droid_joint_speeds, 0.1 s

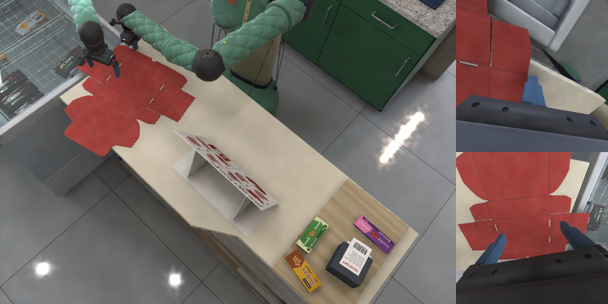R joints 86 53 -72 107 -88 105 45, 750 -291 178, 0 0 -100, 15 -99 0, 110. L joints 97 -9 -101 100 -85 77 19, 492 -361 14, 0 1 -100, -100 -3 0, 0. Torso joints 605. Base. Camera 1377 580 1499, -39 -18 -90, -51 86 5

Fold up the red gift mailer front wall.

[0.00, 0.00, 0.00, 0.00, 0.00, 0.00, 0.00, 0.00, -0.03, -0.05, -0.01, -0.27, 0.03, 0.02, 0.00, 1.00, 0.000, 0.000, 0.000, 0.00]
